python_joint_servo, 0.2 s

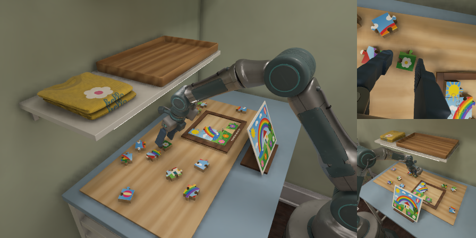R joints -9 33 90 -9 34 -167, 712 81 55, 39 -3 -92, 2 -100 4, 54. Torso joints 18. Base. Camera 75 653 694, 60 -59 -54, -71 -71 -1
arm.servo_j([-0.149, 0.581, 1.579, -0.153, 0.594, -2.913])
arm.gripper.move(0.054)
torso.move(0.018)
base.move(0.000, 0.000, 0.000)

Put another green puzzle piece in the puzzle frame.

arm.servo_j([-0.149, 0.588, 1.583, -0.149, 0.583, -2.924])
arm.gripper.move(0.050)
